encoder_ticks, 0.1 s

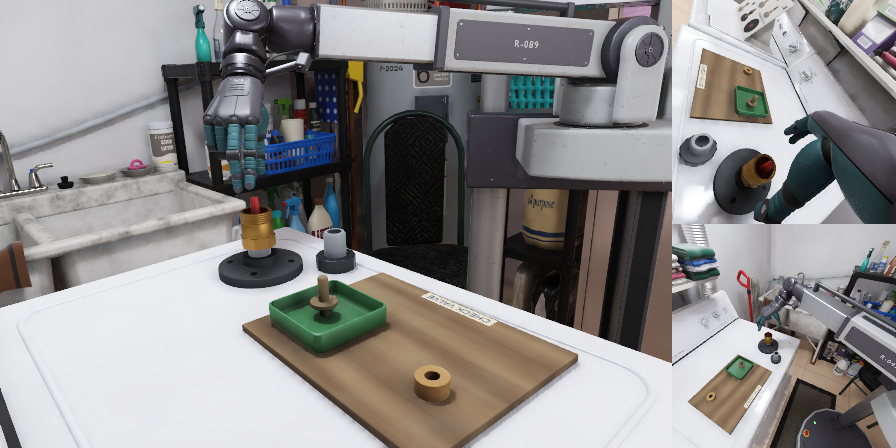R joints 64 94 172 36 -84 -74, 436 -537 146, 1 0 -100, 99 16 1, 93, tips 15 -10 122, 23 103 119, 6 98 124, -9 31 78, -18 32 70. Torso joints 702. Camera 1085 -270 287, -93 -21 -30, -21 98 -4
2774,3120,172,2453,1095,1209,93,15,-10,122,23,103,119,6,98,124,-9,31,78,-18,32,70,702

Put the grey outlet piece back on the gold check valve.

2774,3120,172,2453,1095,1209,93,15,-10,122,23,104,119,7,105,123,-9,31,78,-18,32,70,702
